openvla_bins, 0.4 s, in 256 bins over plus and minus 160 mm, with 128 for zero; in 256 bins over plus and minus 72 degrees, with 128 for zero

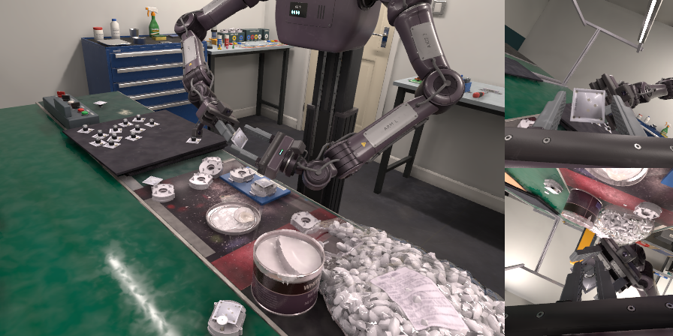R -52 -77 955, 46 63 -62, 66 21 72, 16. L -26 -73 931, -88 -44 16, 46 -75 48, 61. Base. Camera 557, 5 -89 -45

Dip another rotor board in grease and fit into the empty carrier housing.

128 128 128 128 128 128 14 128 128 128 128 128 128 76 128 128 128
